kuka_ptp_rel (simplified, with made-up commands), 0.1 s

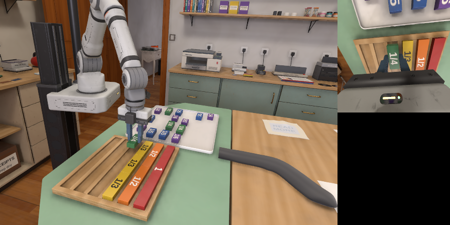R joints 52 40 100 0 41 51, 399 -435 916, -1 1 -100, 98 -22 -1, 29. Torso joints 544. Base. Camera 547 -1098 1295, -4 93 -37, 100 6 6

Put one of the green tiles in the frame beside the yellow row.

PTP_REL {A1 0.04, A2 0.25, A3 0.11, A4 0.00, A5 -0.36, A6 -0.04}
GRIP(18.9)
